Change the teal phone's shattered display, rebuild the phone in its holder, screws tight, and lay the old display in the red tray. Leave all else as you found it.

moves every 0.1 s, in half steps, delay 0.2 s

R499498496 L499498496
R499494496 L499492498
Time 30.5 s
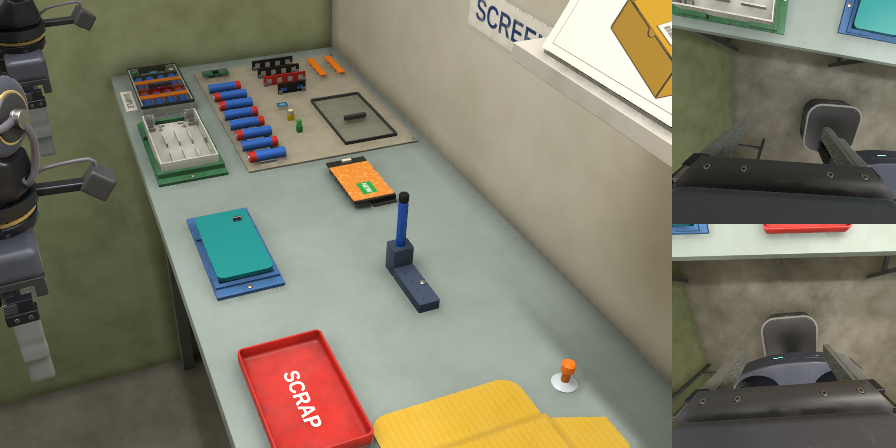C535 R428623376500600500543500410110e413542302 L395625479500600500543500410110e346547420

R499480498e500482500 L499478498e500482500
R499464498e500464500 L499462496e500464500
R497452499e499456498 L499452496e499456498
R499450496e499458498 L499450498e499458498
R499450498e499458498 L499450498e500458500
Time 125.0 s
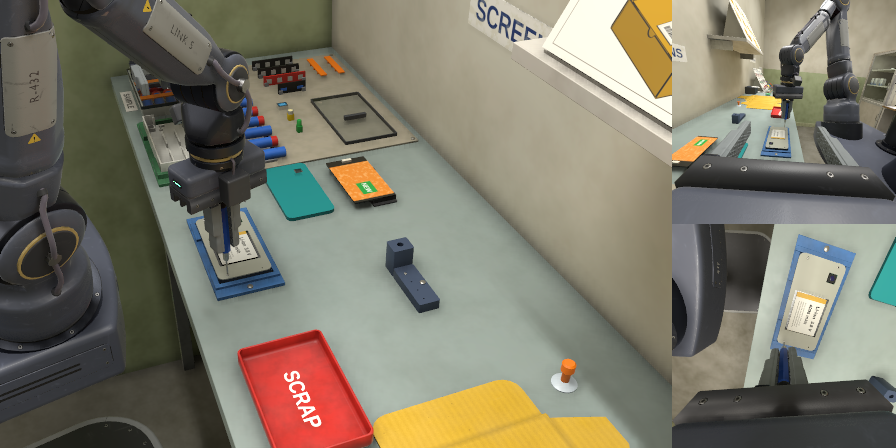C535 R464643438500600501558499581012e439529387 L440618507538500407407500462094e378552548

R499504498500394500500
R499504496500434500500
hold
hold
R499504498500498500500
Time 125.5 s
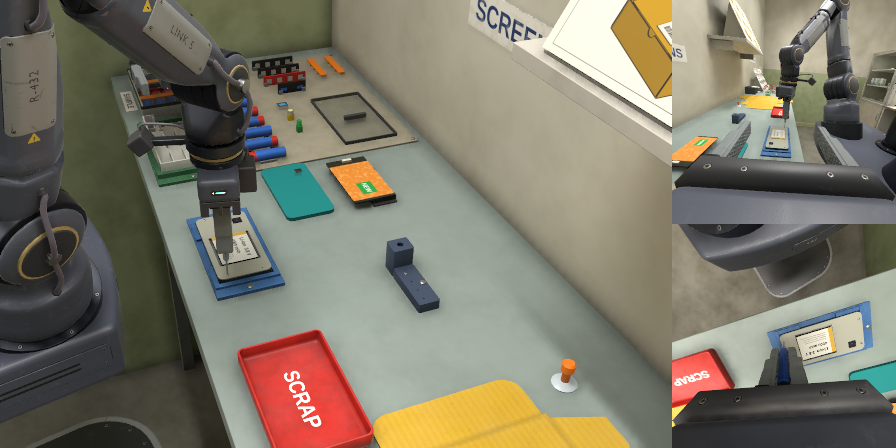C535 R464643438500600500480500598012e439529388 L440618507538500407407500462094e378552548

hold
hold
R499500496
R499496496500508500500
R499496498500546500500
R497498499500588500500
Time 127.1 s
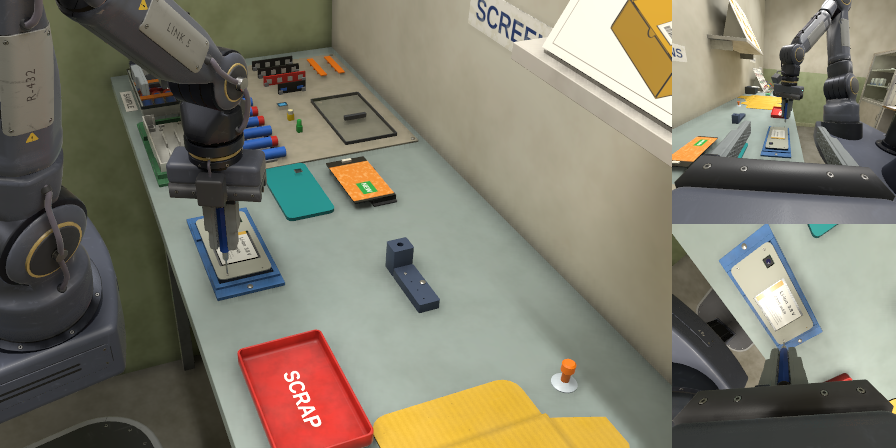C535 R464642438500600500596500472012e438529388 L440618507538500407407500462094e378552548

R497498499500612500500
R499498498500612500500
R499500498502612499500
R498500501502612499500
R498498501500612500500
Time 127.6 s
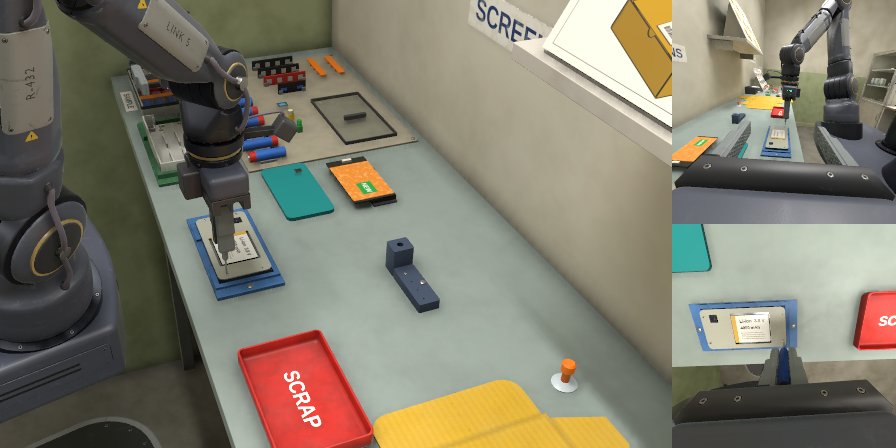C535 R464642438500600500521500402012e437529388 L440618507538500407407500462094e378552548

R499498498501614502500
R499500498500612500500
R499500498500610500500
R499498498502612499500
R498498501502606499500
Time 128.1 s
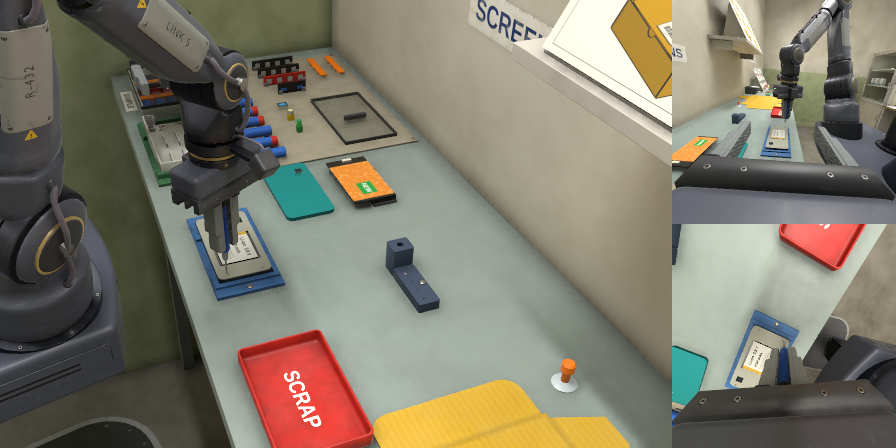C535 R464642438500600500425500434012e437528389 L440618507538500407407500462094e378552548

R497504499500564500500
R499506498500516500500
R499504498500456500500
R497504499500410500500
R497504499500388500500
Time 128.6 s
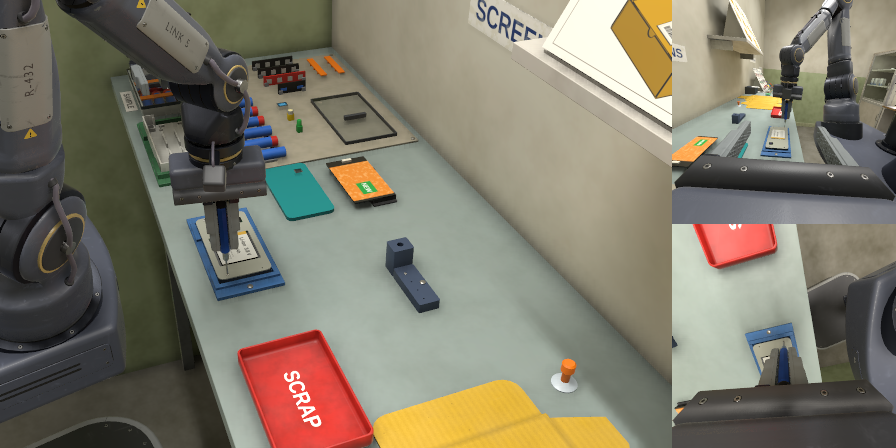C535 R464643438500600500406500466012e437528389 L440618507538500407407500462094e378552548

R497504497500386500500
R497504497500384500500
R497504497500386500500
R497504497500386500500
R497504497498382501500
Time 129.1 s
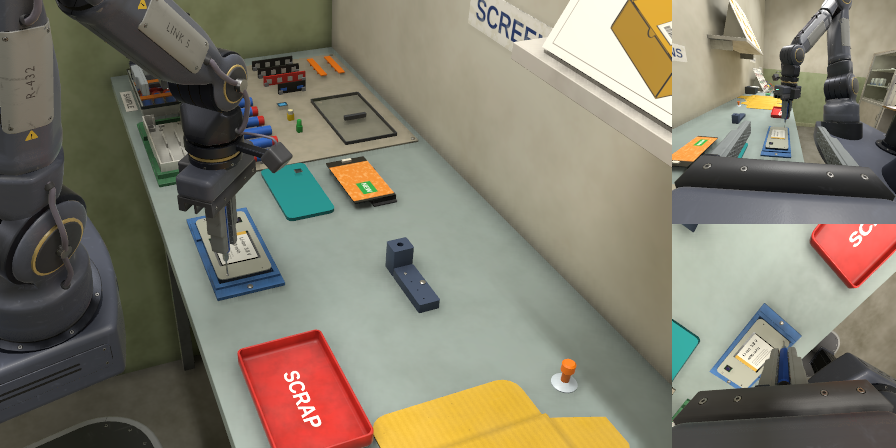C535 R464643438501600500483501402012e438529388 L440618507538500407407500462094e378552548

R497504497498386501500
R499504496498384501500
R499504496500382500500
R499504496500386500500
R497504497498384501500
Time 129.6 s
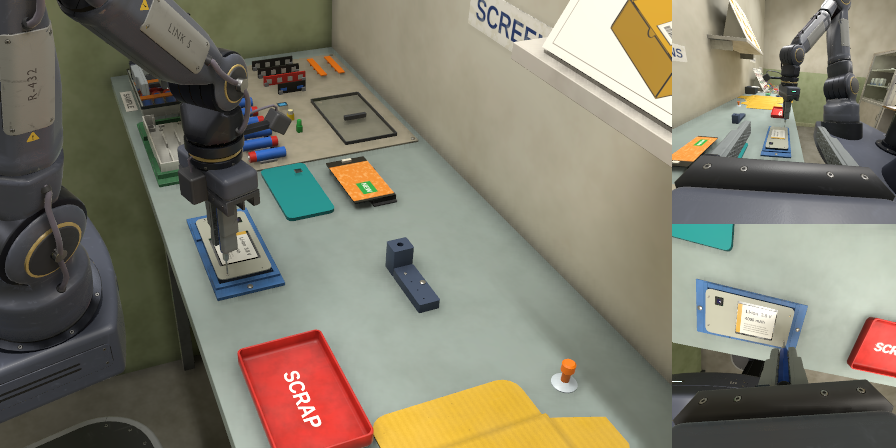C535 R464643438500600501579500438012e438529388 L440618507538500407407500462094e378552548

R497504497497386499500
R499504496500382500500
R499504496500384500500
R499504496498386501500
R499504496497384499500
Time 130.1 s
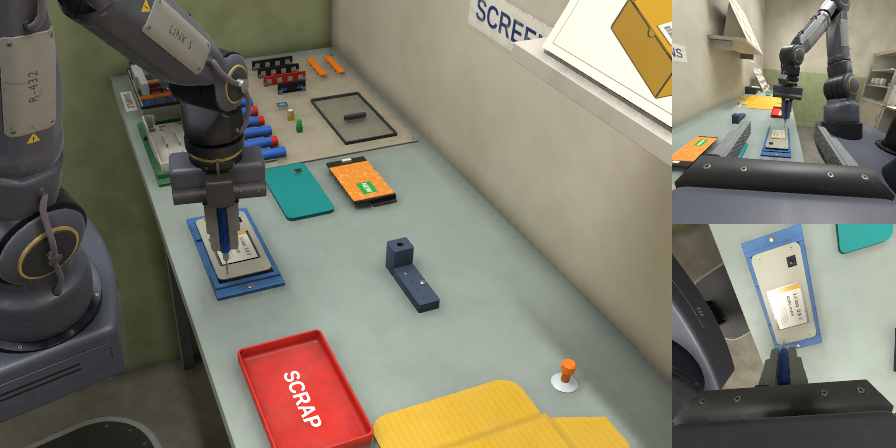C535 R464643438500600501592500539012e439529387 L440618507538500407407500462094e378552548

R499504496500386500500
R499504496500386500500
R499504496499384498500
R499504496499394498500
R499504496500434500500
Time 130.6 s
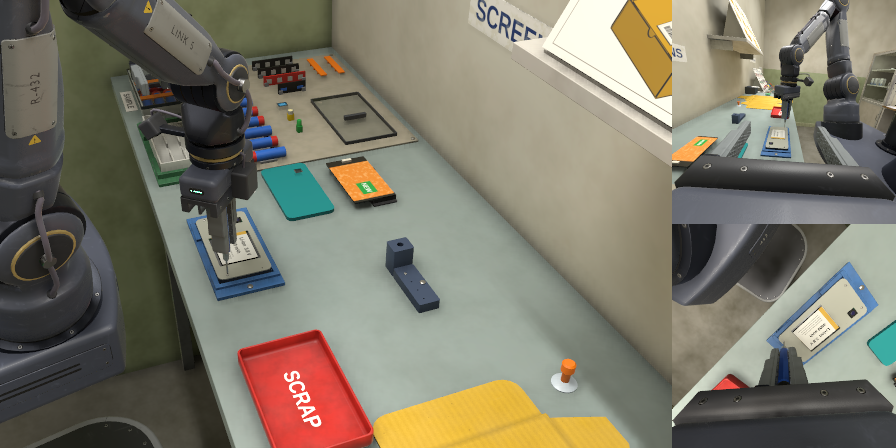C535 R464643438500600500509500600012e439529387 L440618507538500407407500462094e378552548

R499504498498476501500
hold
hold
R499500496
R499496496502506499500
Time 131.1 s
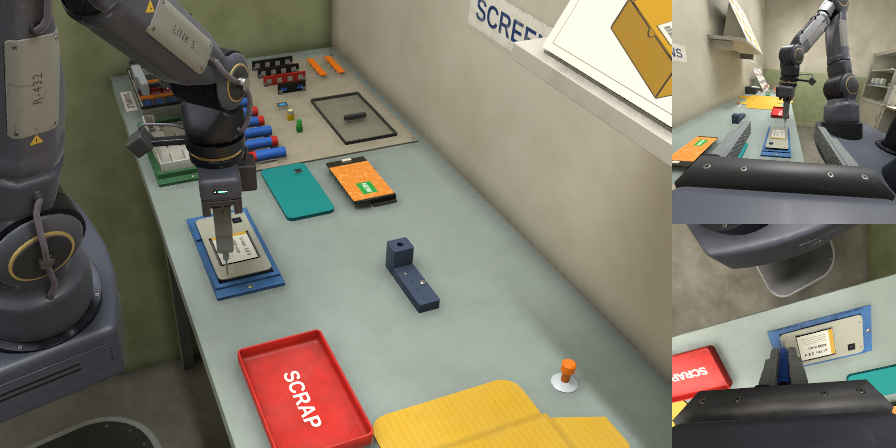C535 R464643438500600500480500598012e440530387 L440618507538500407407500462094e378552548

R499496496500546500500
R499498498500588500500
R499498498500608500500
R497498499500612500500
R497498499500614500500
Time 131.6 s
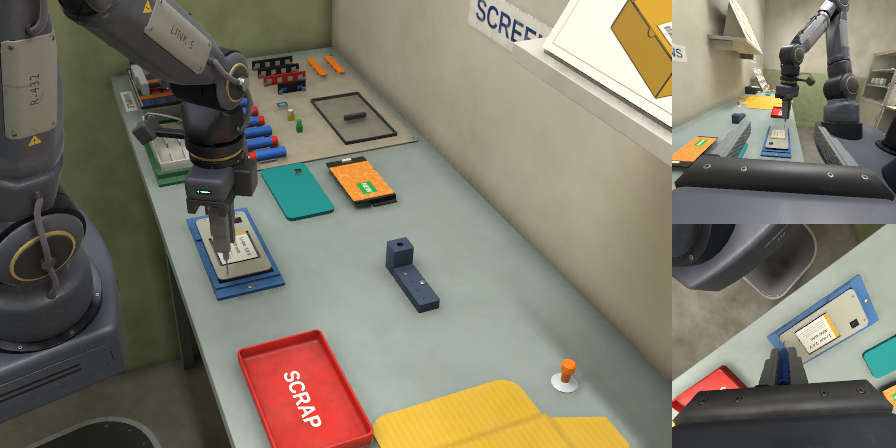C535 R464642438500600500534500594012e439529386 L440618507538500407407500462094e378552548

R497500499500612500500
R499500498500610500500
R499500498500610500500
R497498499500612500500
R497498499500614500500e494498507
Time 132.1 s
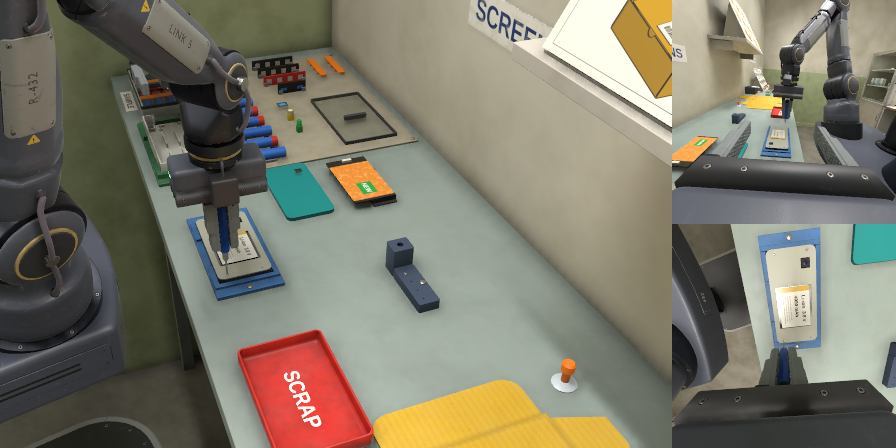C535 R464642438500600500599500515012e439529387 L440618507538500407407500462094e378552548

R499498498500614500500
R500500500500612500500
R499500498500614500500
R497500499502612499500
R497498499502612499500
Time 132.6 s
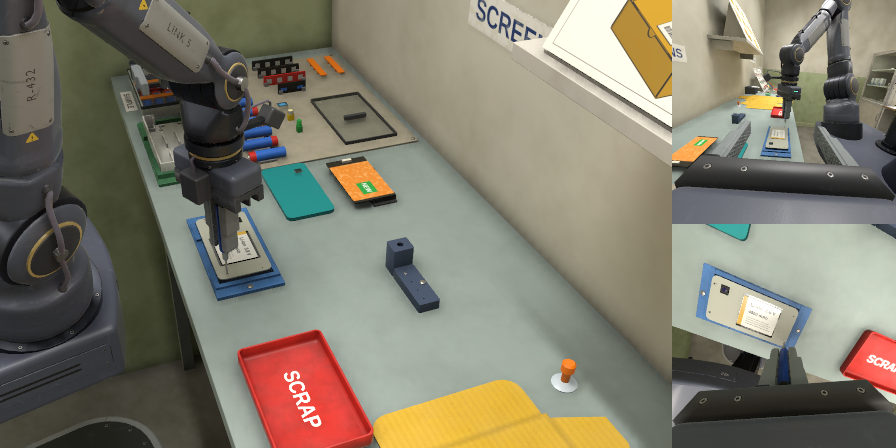C535 R464642437500600500560500420012e438529388 L440618507538500407407500462094e378552548

R498498501500612500500
R500500500500612500500
R499500498500614500500
R499498498500614500500
R497498499502614499500
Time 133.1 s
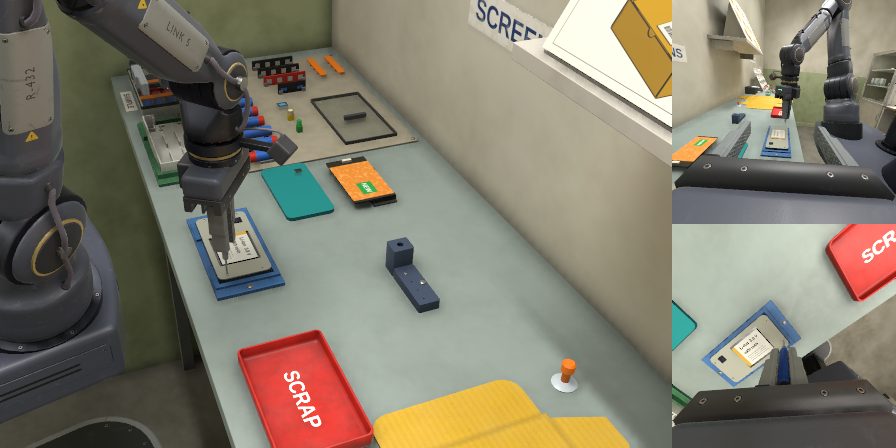C535 R464642438500600500459500409012e437529388 L440618507538500407407500462094e378552548

R497500499502614499500
R499500498500606500500
R499502498500564500500
R497506499500514500500
R497504499500454500500
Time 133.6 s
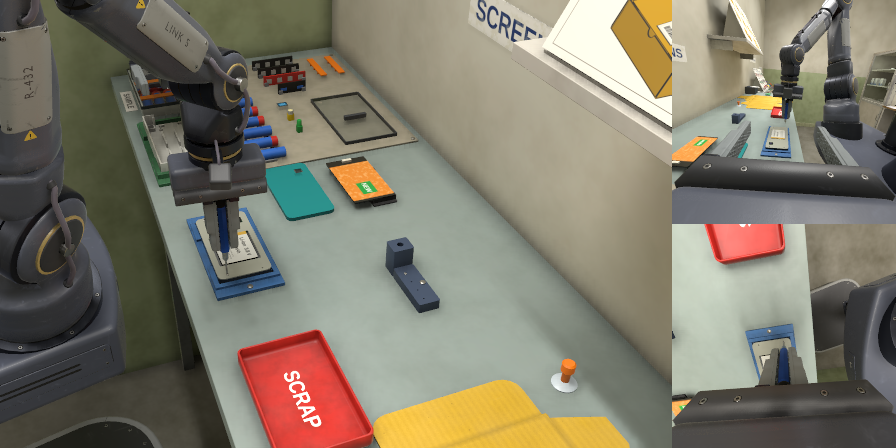C535 R464642438500600500403500477012e437528389 L440618507538500407407500462094e378552548

R497504499500406500500
R497504497500386500500
R497504497500382500500
R497504497498378501500
R497504497498380501500
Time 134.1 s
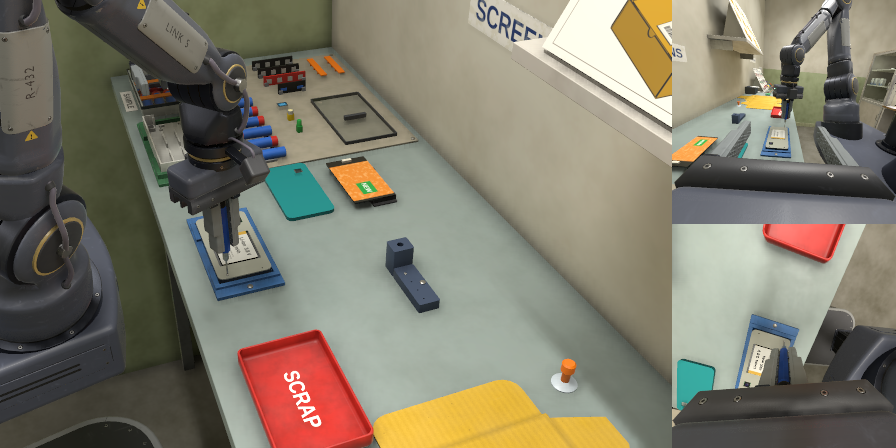C535 R464643438501600501447501415012e437529388 L440618507538500407407500462094e378552548

R499504496498382501500
R499504496498380501500
R497504497498382501500
R497504497498378501500
R499504496500380500500
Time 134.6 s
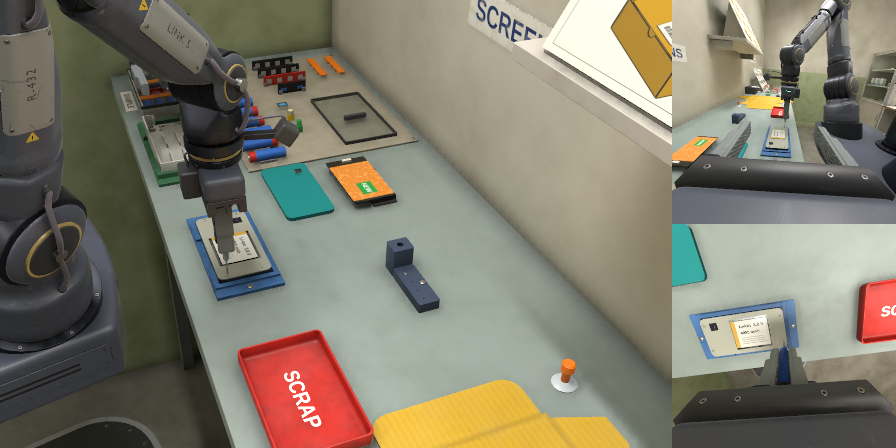C535 R464642438501600500553500415012e438529388 L440618507538500407407500462094e378552548

R499504496500382500500
R499504496498382501500
R499504496498382501500
R499504496500382500500
R499504496500380500500
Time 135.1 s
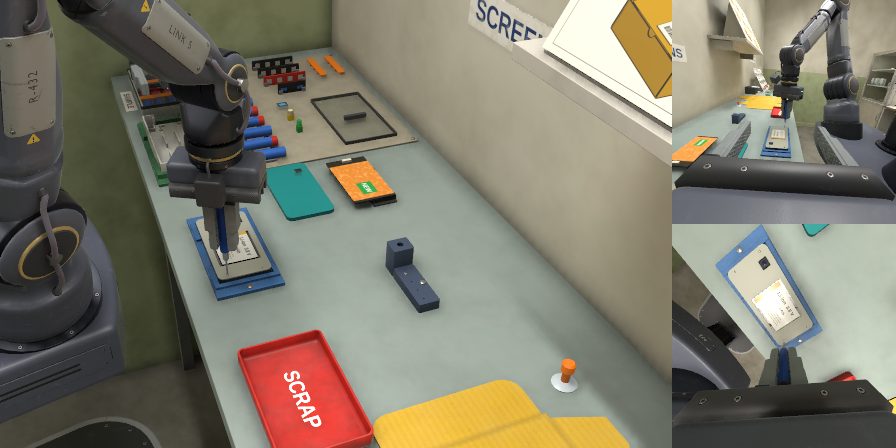C535 R464642438500600500600500510012e439529387 L440618507538500407407500462094e378552548

R497504497499378498500
R499504496499380498500
R499504496500382500500
R499504498498382501500
R499504498497382499500
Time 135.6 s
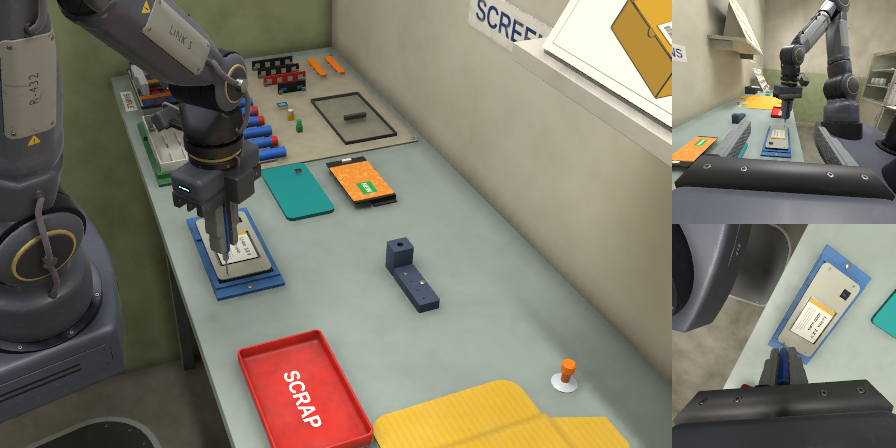C535 R464642438500600501534499594012e439530386 L440618507538500407407500462094e378552548

R499504498499388498500
R499504496500430500500
R499504496500474500500
hold
R499504496500498500500
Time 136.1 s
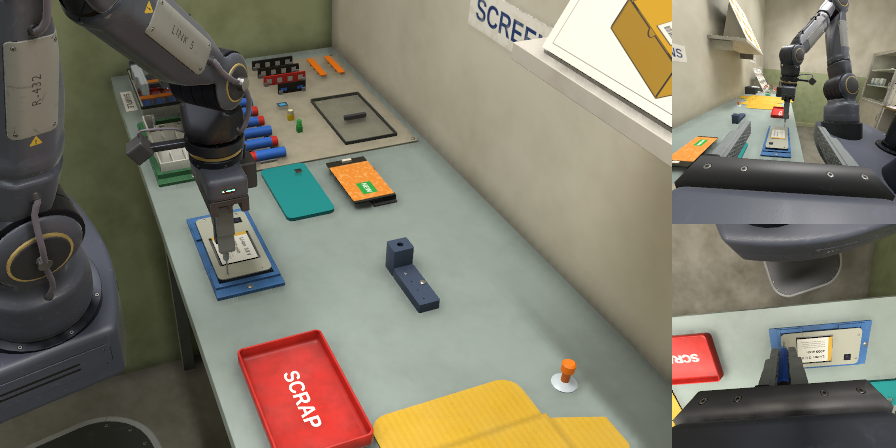C535 R464642438500600500461500592012e440530386 L440618507538500407407500462094e378552548

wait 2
R499456496
R497416497
R495434498
R497476499
hold
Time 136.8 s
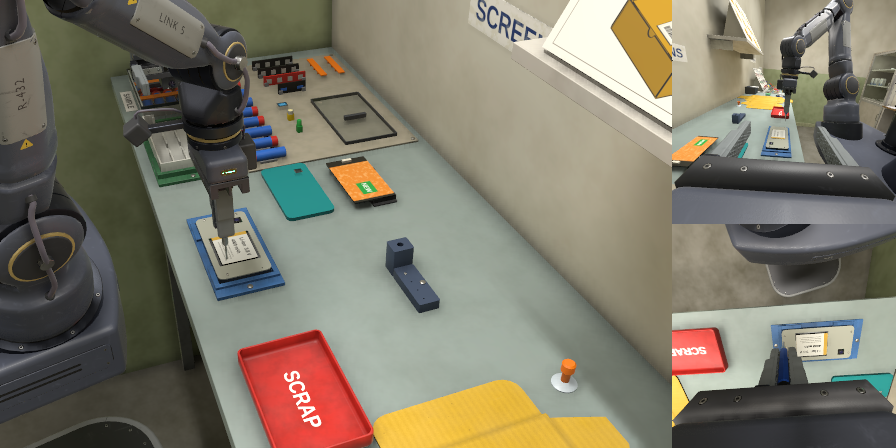C535 R464632438501600501461500592012e432530380 L440618507538500407407500462094e378552548

hold
hold
hold
hold
hold
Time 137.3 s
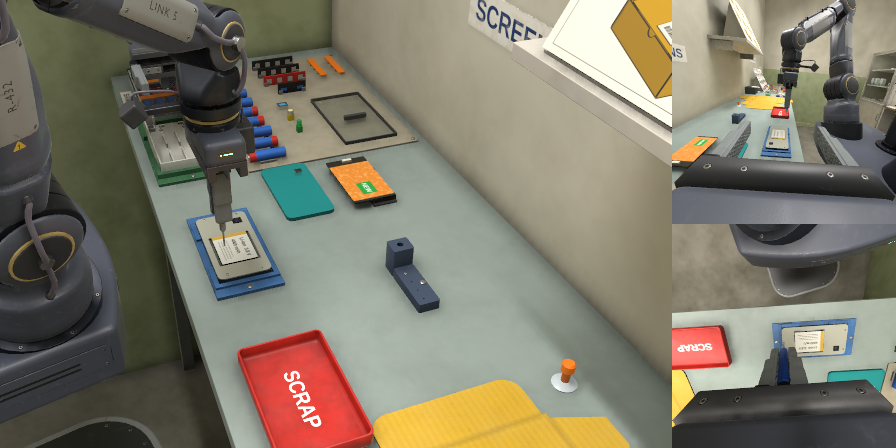C535 R464631438500600500461500592012e432530380 L440618507538500407407500462094e378552548

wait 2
R499508498500530500500
R499516498500562500500
R500522500500586500500
R500526500500600500500
R497528499500608500500
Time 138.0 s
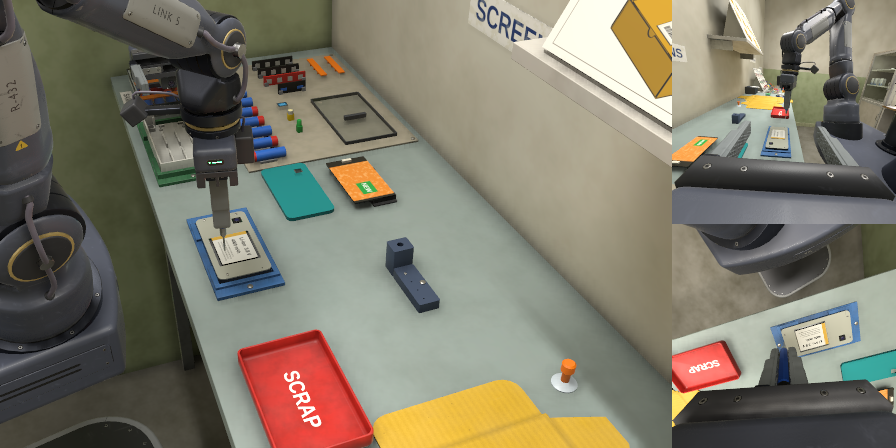C535 R464634438500600500501500600012e434530381 L440618507538500407407500462094e378552548

R497526499500606500500
R499522498500586500500
R499518498500566500500
R497514499500536500500
R497510499499512498500
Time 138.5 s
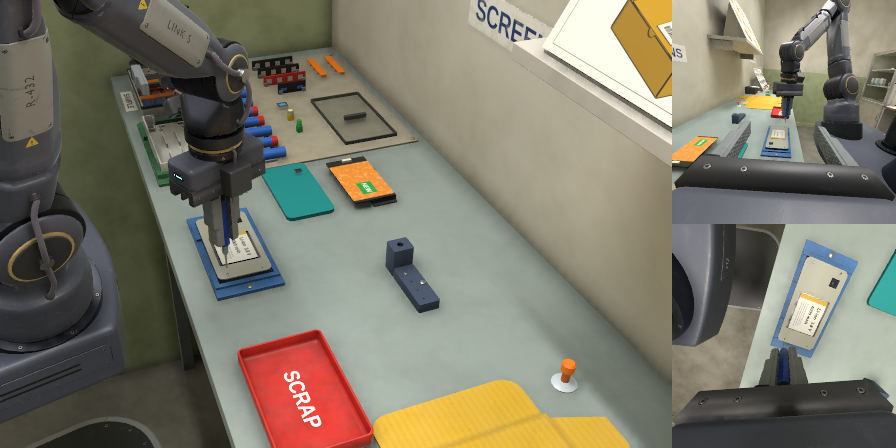C535 R464641438500600500576500564012e438530385 L440618507538500407407500462094e378552548

R499506498
R499504498502508499500
R499504498502550499500
R499504498500594500500
R499504498500614500500
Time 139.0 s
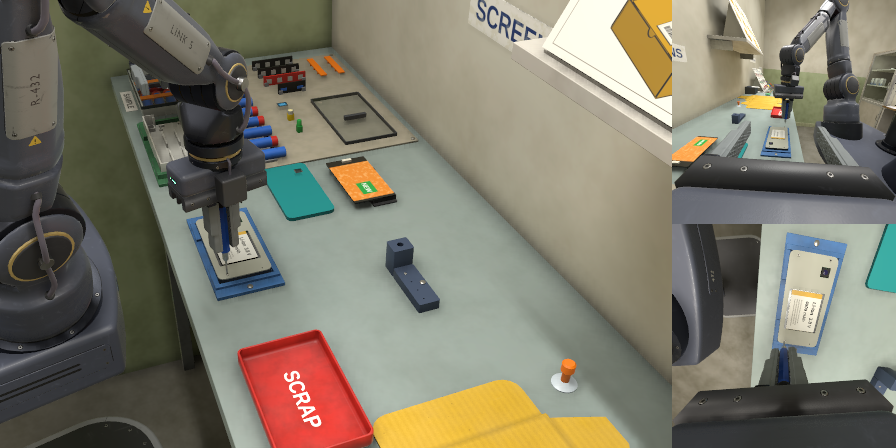C535 R464642438500600500588499547012e439530386 L440618507538500407407500462094e378552548

R499504498500618500500
R499504496500620500500
R499506496501618502500
R497506497501620502500
R497506497498618501500
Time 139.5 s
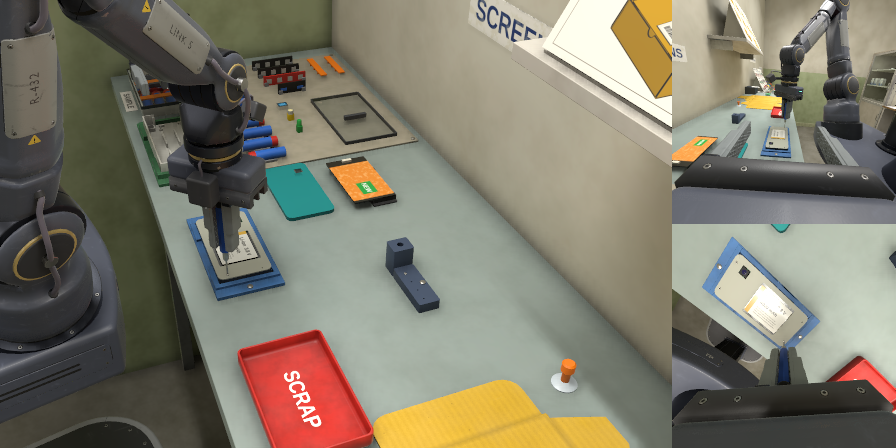C535 R464643438500600501582500443012e439529387 L440618507538500407407500462094e378552548

R497506497498616501500
R497506497501618502500
R497506497501618502500e496496512
R497506497500620500500
R497506499500618500500
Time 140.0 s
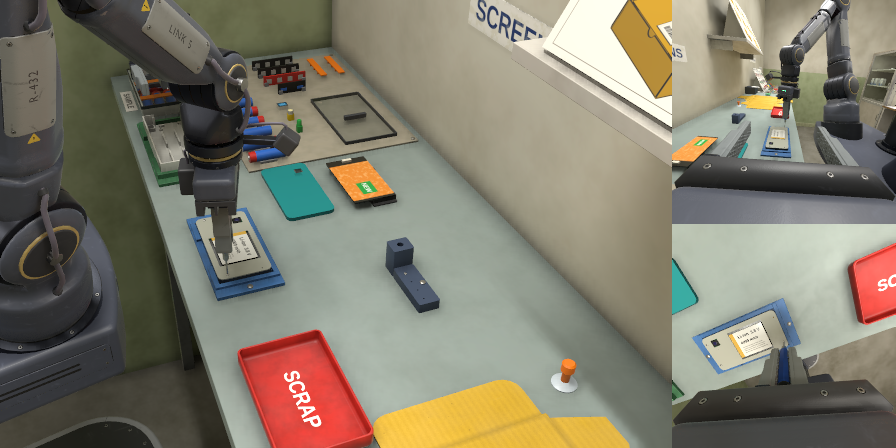C535 R464643438500600500485500401012e438529388 L440618507538500407407500462094e378552548

R499506496501618502500
R499506498501616502500
R497506499500616500500
R497506499500616500500
R499506496502610499500
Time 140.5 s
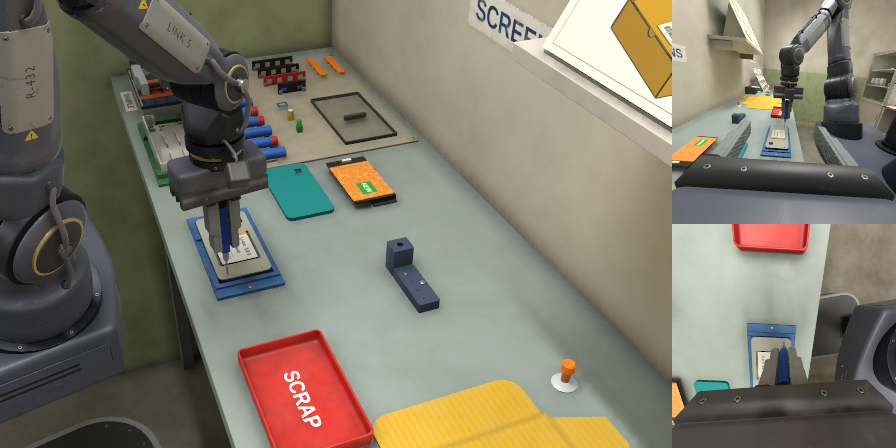C535 R464643438500600500405500470012e437529389 L440618507538500407407500462094e378552548

R499506496502568499500
R499506498500526500500
hold
hold
R497504497
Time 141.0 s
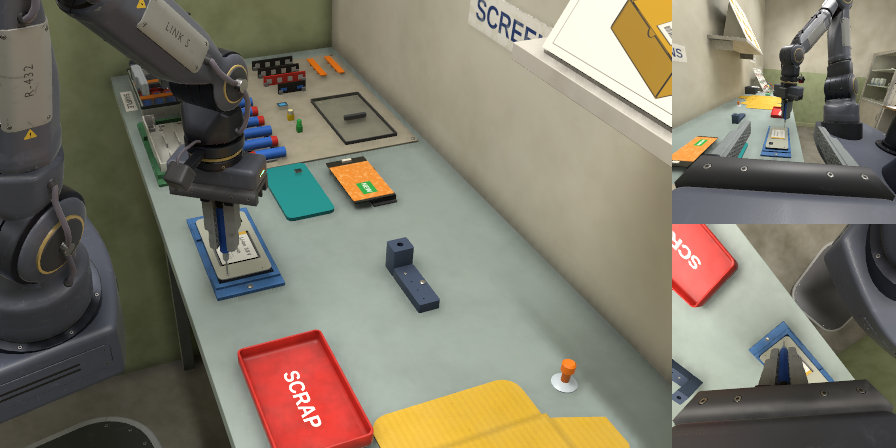C535 R464643438500600500403500523012e437528390 L440618507538500407407500462094e378552548

R497504497500492500500
R497504497500450500500
R497504499500406500500
R497504499501386502500
R497504499501380502500
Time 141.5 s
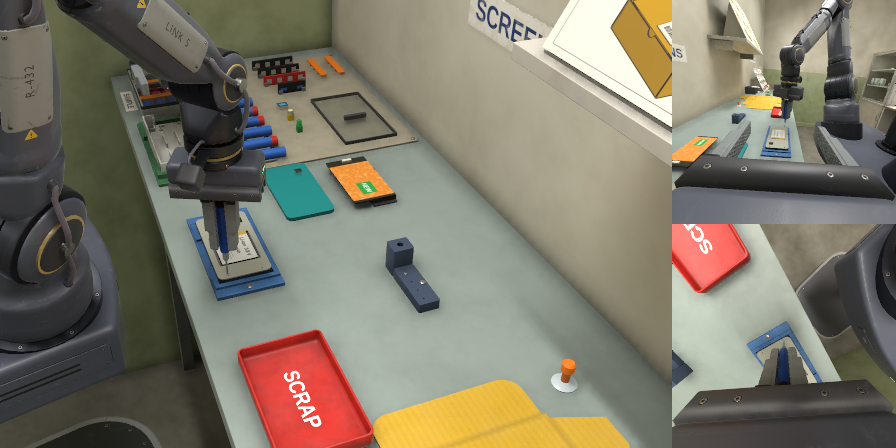C535 R464643438501600500401501488012e437529389 L440618507538500407407500462094e378552548

R497504497500380500500
R497504497500380500500
R497504497500380500500
R497504497498382501500
R497504497498382501500
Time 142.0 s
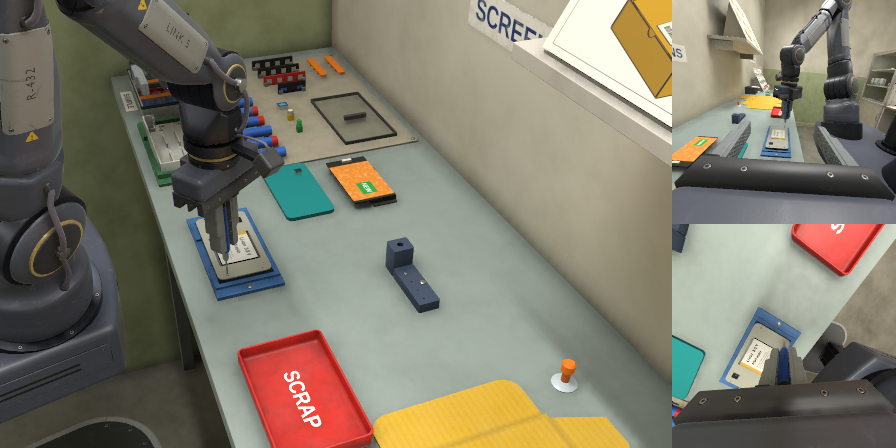C535 R464643438501600500469501405012e438529388 L440618507538500407407500462094e378552548

R497504497499380503500
R497504497499382503500
R497504497498382501500
R497504497500380500500
R499504496500380500500
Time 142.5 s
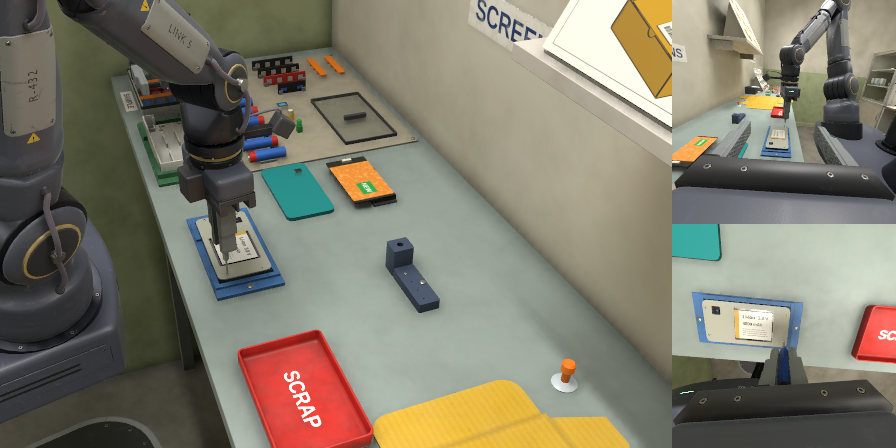C535 R464643438501600500571500429012e438529388 L440618507538500407407500462094e378552548

R499504496498380501500
R497504497498380501500
R499504496498380501500
R499504496500380500500
R499504496500382500500
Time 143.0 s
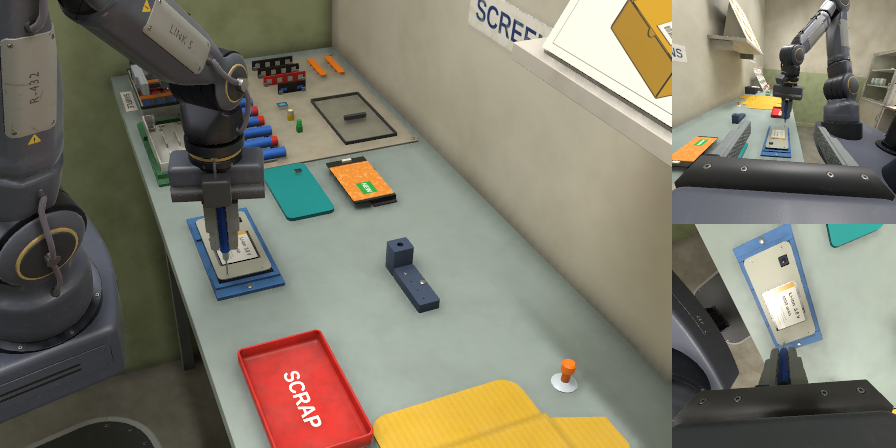C535 R464642438500600500594500533012e439529387 L440618507538500407407500462094e378552548

R497504499500380500500
R497504499500380500500
R499504498500380500500
R499504496500380500500
R499504496500382500500
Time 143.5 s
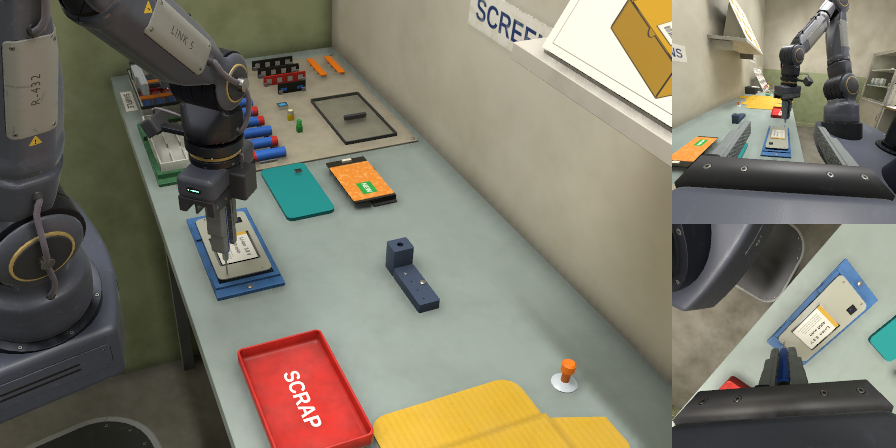C535 R464642438500600500512500599012e440530386 L440618507538500407407500462094e378552548

R499504498500380500500
R499504498500390500500
R499504498500426500500
R497504499500462500500
R497504497500480500500
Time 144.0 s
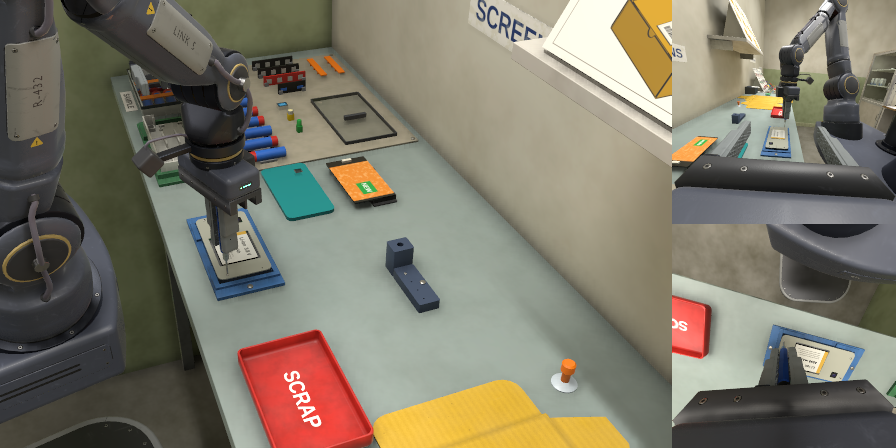C535 R464642438500600500425500566012e440530386 L440618507538500407407500462094e378552548

R497504497500484500500
R499504496500486500500
R499504498500484500500
R497504499500484500500e516506492
R497506497500484500500e526512484
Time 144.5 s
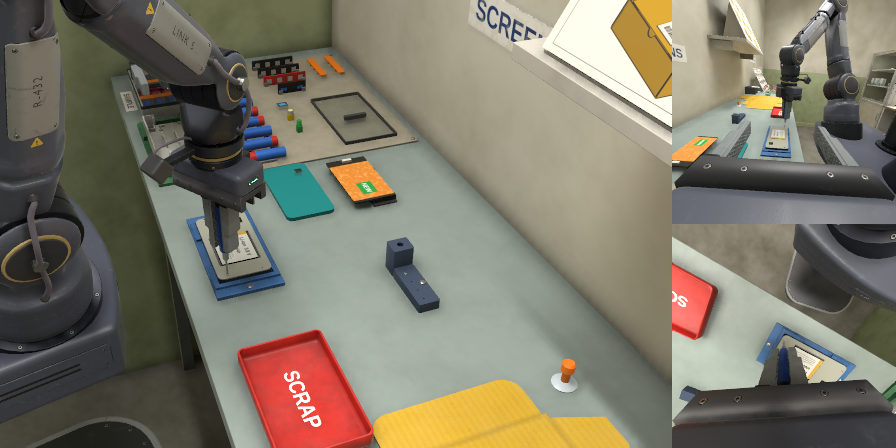C535 R464642438500600500415500553012e440530386 L440618507538500407407500462094e378552548

R499504496501484502500e528516479
R499506496499484503500e532518477
R499504496500484500500e534520477
R497504497500484500500e533522475
R499504496500486500500e536524476
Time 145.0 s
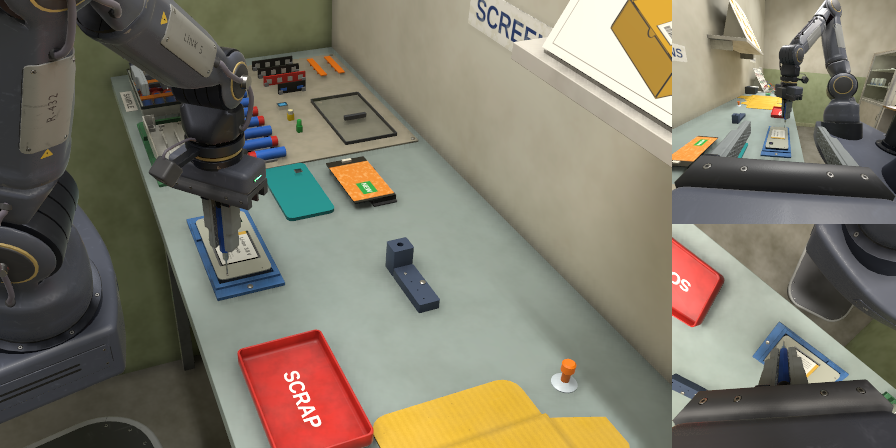C535 R464642438500600500408500540012e446534380 L440618507538500407407500462094e378552548

R499504496501486502500e534526477
R499504496501484502500e534526477
R497504497500480500500e541536474
R497504497500474500500e559554463
R497504497501468502500e574576453
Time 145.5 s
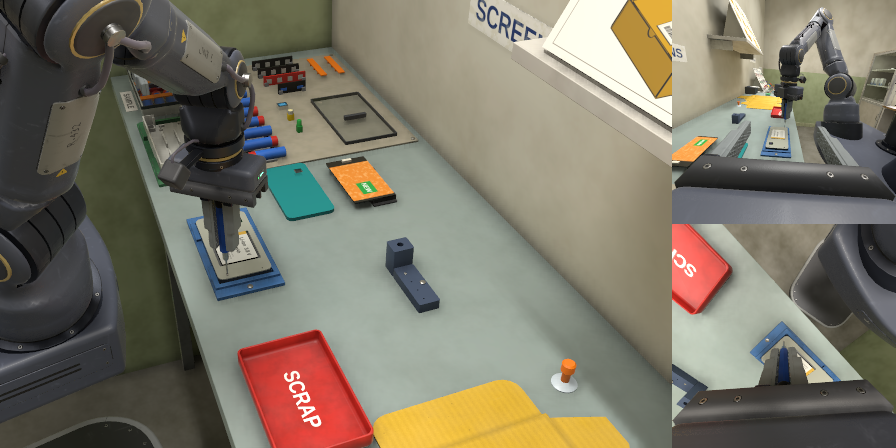C535 R464642438501600500403501526012e455540373 L440618507538500407407500462094e378552548

R497504497501466502500e589598452
R497504497501466502500e592618461
R497504499501464502500e598644470
R497504499499466503500e598666489
R499504498500472500500e579654505
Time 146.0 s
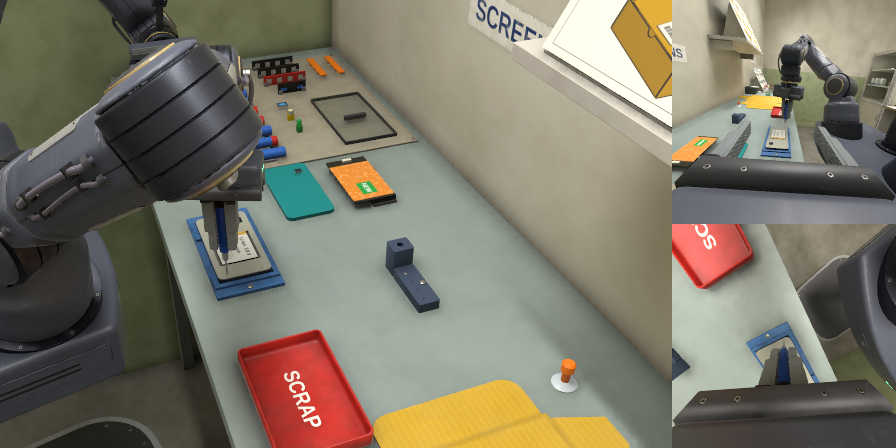C535 R464642438501600500400501495012e477567362 L440618507538500407407500462094e378552548

R499504498500486500500
R497504499e512528504
hold
hold
R497456499e501496502
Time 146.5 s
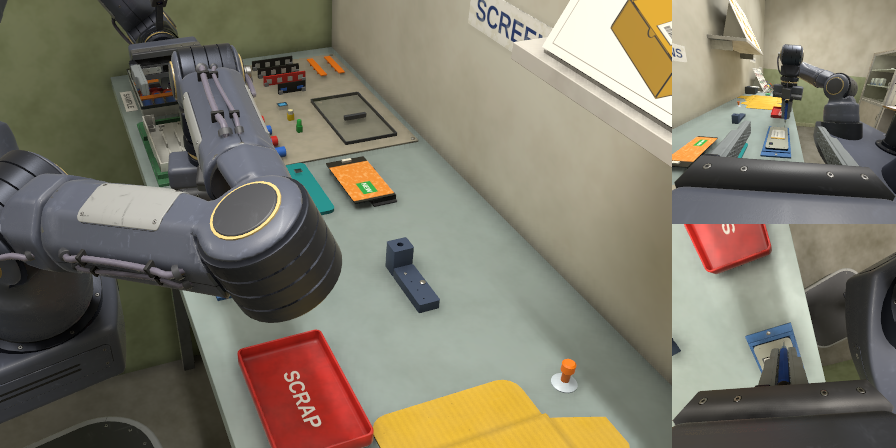C535 R464642438501600500401501483012e487587363 L440618507538500407407500462094e378552548

R497416499e500486504
R497434499e498484507
R497476497
hold
hold
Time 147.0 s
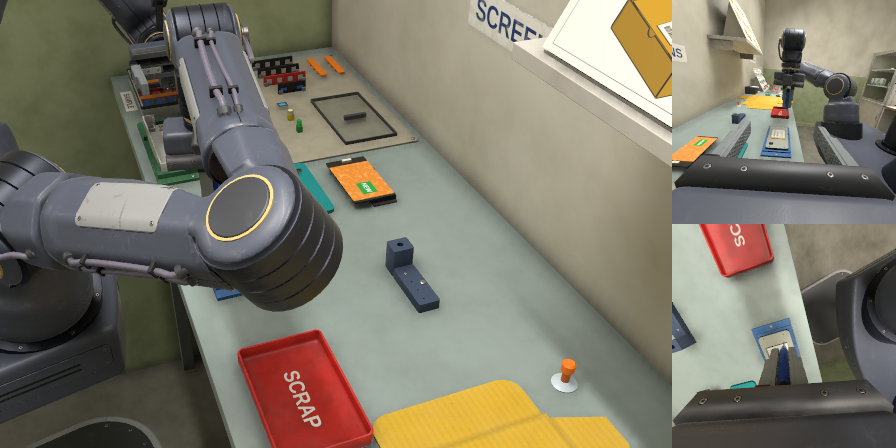C535 R464631438500600500401500483012e487585364 L440618507538500407407500462094e378552548

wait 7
R500498500500520500500
R500498500500546500500
R497500499500570500500
R497500499500588500500
R498500501500600500500
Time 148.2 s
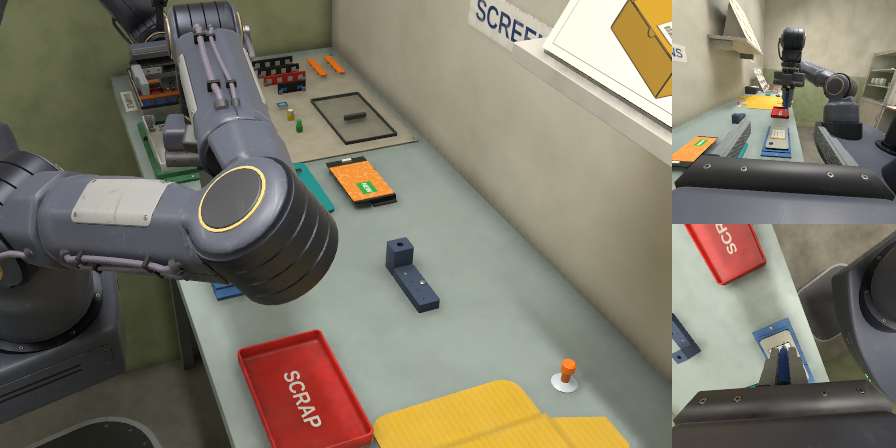C535 R464631438500600500400500506012e484579363 L440618507538500407407500462094e378552548

R498500501500602500500
R499500498502604499500
R499500498502606499500
R497504499500604500500
R498506501500604500500
